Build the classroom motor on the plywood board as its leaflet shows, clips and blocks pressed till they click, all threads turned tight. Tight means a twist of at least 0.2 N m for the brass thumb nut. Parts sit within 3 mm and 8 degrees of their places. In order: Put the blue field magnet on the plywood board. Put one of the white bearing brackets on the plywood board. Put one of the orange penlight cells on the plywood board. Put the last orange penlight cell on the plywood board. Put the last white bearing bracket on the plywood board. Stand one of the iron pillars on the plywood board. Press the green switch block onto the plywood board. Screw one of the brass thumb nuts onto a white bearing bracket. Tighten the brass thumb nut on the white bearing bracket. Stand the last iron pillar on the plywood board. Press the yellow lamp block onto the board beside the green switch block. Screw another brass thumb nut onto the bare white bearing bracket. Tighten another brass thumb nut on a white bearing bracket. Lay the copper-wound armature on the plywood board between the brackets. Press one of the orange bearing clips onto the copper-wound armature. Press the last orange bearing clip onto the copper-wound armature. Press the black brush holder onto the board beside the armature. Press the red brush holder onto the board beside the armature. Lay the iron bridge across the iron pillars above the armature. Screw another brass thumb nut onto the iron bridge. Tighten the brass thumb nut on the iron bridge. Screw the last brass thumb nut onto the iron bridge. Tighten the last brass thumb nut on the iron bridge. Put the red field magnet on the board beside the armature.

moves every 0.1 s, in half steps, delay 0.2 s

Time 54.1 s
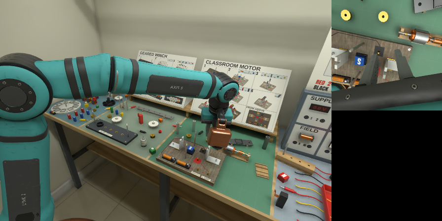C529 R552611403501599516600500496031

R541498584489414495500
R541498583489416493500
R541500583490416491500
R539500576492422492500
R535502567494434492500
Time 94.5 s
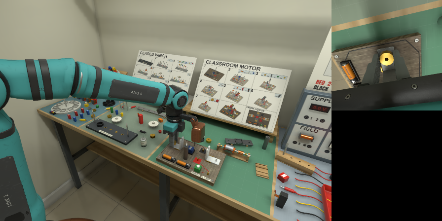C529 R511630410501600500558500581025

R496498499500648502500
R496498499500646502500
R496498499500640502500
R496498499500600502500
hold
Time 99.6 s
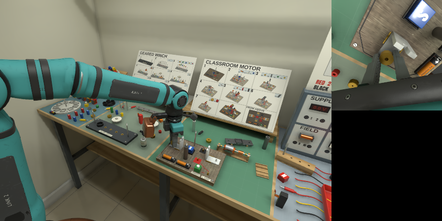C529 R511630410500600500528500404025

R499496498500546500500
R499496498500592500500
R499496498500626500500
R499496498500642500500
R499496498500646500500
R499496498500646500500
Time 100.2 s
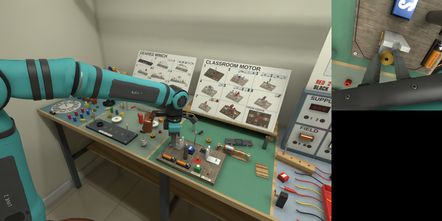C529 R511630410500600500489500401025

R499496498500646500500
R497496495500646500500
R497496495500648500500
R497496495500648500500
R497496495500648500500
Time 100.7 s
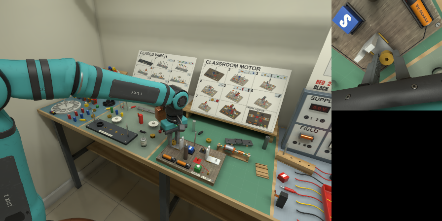C529 R511630410500600500409500459025

R497496495498648500500
R497496495498648500500
R495496495498646500500
R495496495498646500500
R495496497500646502500
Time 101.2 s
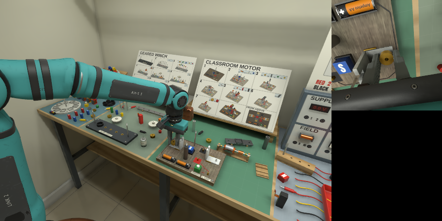C529 R511630410500600501419500559025

R495496497500648502500
R495496497500648502500
R495496497500648502500
R495496497500646502500
R495496497500646502500
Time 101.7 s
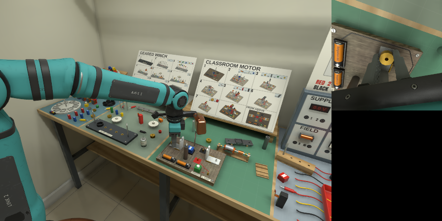C529 R511630410501600500499500600025

R495496497500646502500
R494496499500648502500
R494496499500648502500
R496496499500648502500
R496496499500640502500
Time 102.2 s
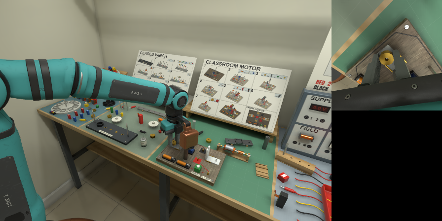C529 R511630410500600500591500542025

R496496499500600502500
R496496499500554502500
hold
hold
R496496499502502500500
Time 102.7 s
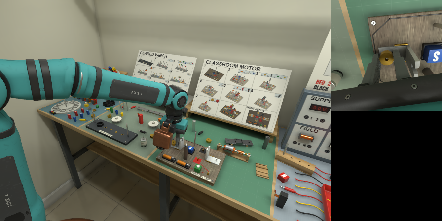C529 R511630410500600499592500460025

hold
hold
hold
R496496499500500500510
R496496499500500500507
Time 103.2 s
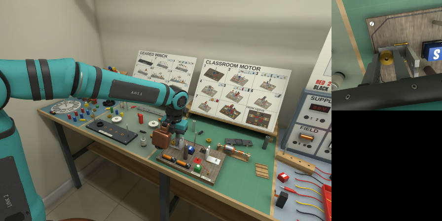C529 R511630410500600500590500457025

hold
hold
R500498498500474500500
R499498498500430500500
R499498498500388500500
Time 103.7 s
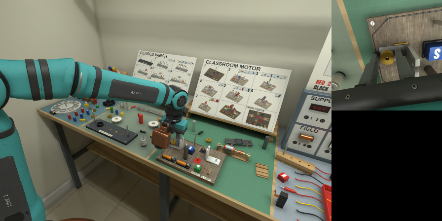C529 R510630410500600500591500458032

R498498500500364500500
R498498500500356500500
R498498500500354500500
R498496500500354500500
R498496500500354500500
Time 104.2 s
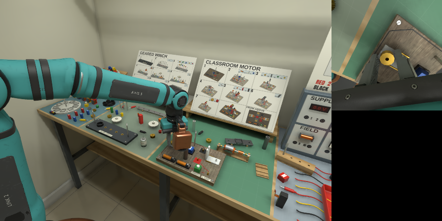C529 R511630410500600500593500537032

R498496500500354498500
R499498498502354499500
R497498497502354500500
R499498498500356500500
R498498500500356500500
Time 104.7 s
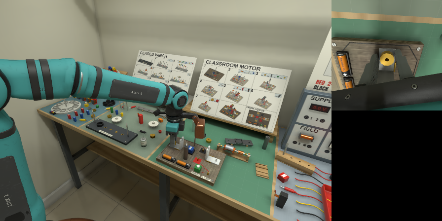C529 R511630410500600500514500599032

R498496500500354498500
R498496500502354500500
R499496498502354500500
R499498498500354500500
R499498498500354500500
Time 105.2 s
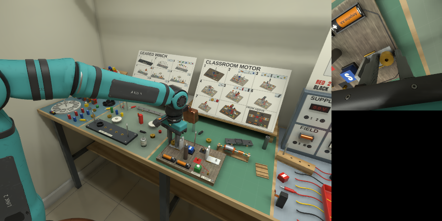C529 R511630410500600500422500562032

R496498499500354500500
R498498500500354500500
R498498500500354500500
R498496500500356500500
R498496500500356502500
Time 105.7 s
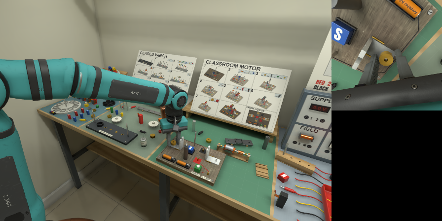C529 R511630410501600500407501464032

R499496498500354502500
R499498498500354502500
R499498498500354500500
R498498500500380500500
R498498500500424500500
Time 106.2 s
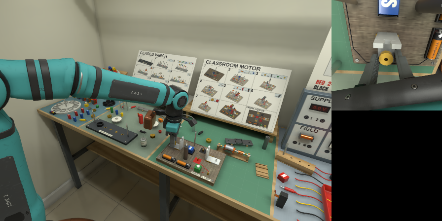C529 R511630410500600500485500401032

hold
hold
hold
hold
R498496500500500500468
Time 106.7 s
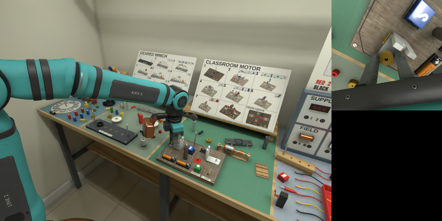C529 R511630410499600500528500404032

hold
hold
hold
R499496498500508498500
R499496498500546498500
R499496498500592500500
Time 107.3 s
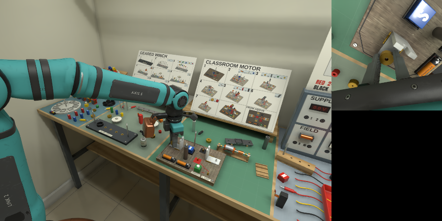C529 R511630410499600500528500404025

R499496498500626500500
R499496498500640500500
R499496498500644500500
R499496498500646500500
R497496497500648500500
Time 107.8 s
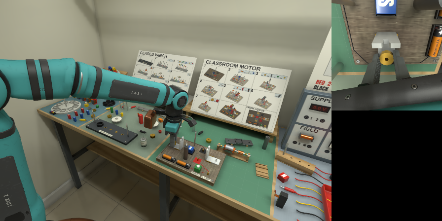C529 R511630410500600500459500409025

R497496497500648500500
R497496495500648500500
R497496495500646500500
R497496495500646500500
R497496495500646500500
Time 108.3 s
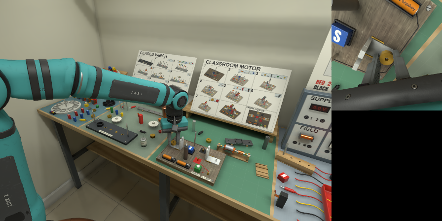C529 R511630410500600501401500489025

R497496495498648501500
R495496495498648501500
R495496497498648501500
R497496497498648500500
R499496498500646500500
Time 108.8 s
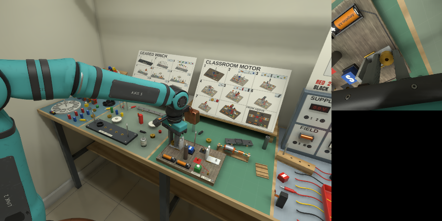C529 R511630410500600500441500581024

R499496498500646500500
R499496498498646500500
R499496498498646500500
R499496498498646500500
R497496495498646500500
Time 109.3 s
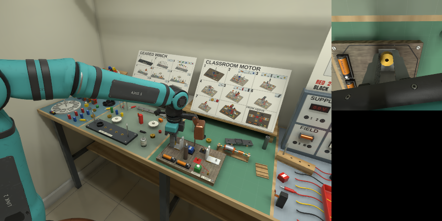C529 R511630410500600500540500592023

R497496495500648500500
R497496497500650502500
R497496497500650502500
R496498499500642502500
R496498499500600502500
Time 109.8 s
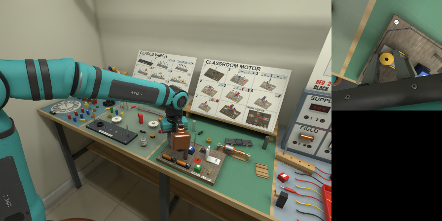C529 R511630410500600500599500512025

R496498499500556502500
hold
hold
R498498500500502500500
hold
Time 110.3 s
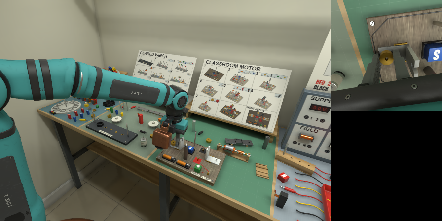C529 R511630410500600500591500458025

hold
R498498500500530500500
R496498499500554500500
R496498499500554500500
hold
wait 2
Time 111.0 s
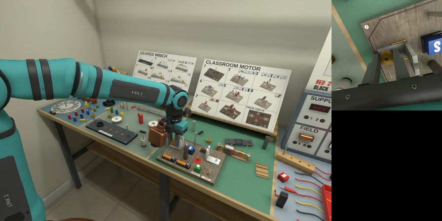C529 R511630410500600500580500440024

hold
R498498500500498500510
hold
hold
hold
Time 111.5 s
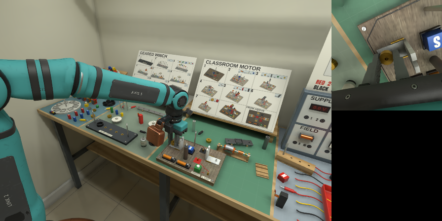C529 R511630410500600500576500435033

R499492498
R499468498
R499438498
R500404498
R510384501
R543394501500490500500
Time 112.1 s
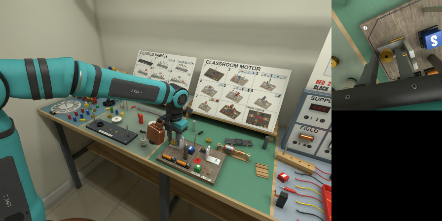C529 R511628410500600500577500436034

R581418500500478500500
R615452500500470500500
R634476501500464500500
R640492500500464500500
R643498499500462498500
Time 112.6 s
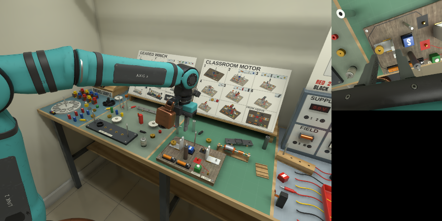C529 R519609410500600500581500441034

R643498499500464498500
R643498499500464498500
R643498499500464498500
R644500501500462498500
R643500499500462498500
